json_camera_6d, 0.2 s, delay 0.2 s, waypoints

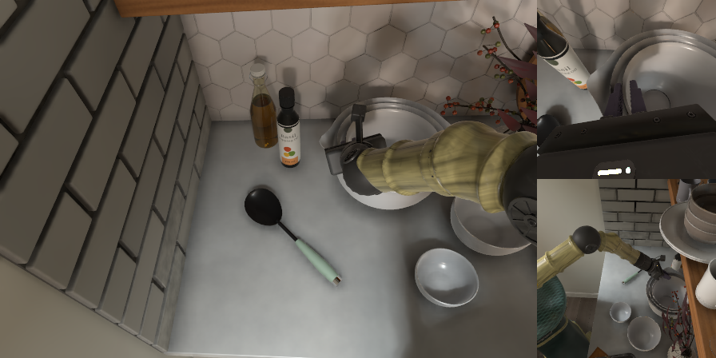R 177 -74 802, 9 -28 95, 95 -26 -17, 14. Camera 778, -8 -58 -81
{"arm": {"position": [0.177, -0.074, 0.802], "rotation": [-0.295, -0.923, -0.246, 0.951, -0.260, -0.167], "gripper": 0.014}}

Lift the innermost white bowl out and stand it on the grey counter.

{"arm": {"position": [0.176, -0.072, 0.815], "rotation": [-0.368, -0.903, -0.222, 0.918, -0.315, -0.240], "gripper": 0.014}}
